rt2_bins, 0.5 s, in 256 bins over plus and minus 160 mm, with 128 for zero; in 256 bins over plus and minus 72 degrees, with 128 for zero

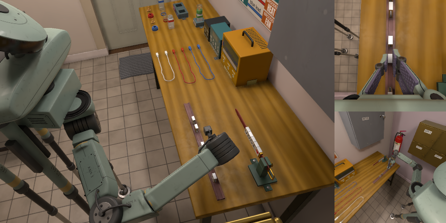R 683 -27 882, -14 45 -88, 95 31 0, 10. Base. Camera 657 -500 1662, -14 65 -75, 99 11 -9

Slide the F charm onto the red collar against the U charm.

0 135 148 169 122 130 110 255 128 128 128
